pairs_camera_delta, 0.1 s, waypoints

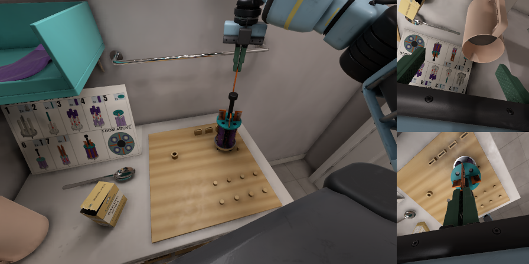R 128 -213 505, -1 71 70, 99 10 -10, 3. L -421 115 169, -16 36 92, -93 26 -26, 110. Base. Camera 562, 0 -70 -71

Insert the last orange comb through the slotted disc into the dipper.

R: position x=-1 y=+6 z=-3 rotation rx=-0.7 ry=-0.7 rz=+0.0 grip=-3 | L: position x=+0 y=+1 z=+0 rotation rx=-0.1 ry=+0.3 rz=-0.2 | base forward=+0 left=+0 turn_left=+0.0
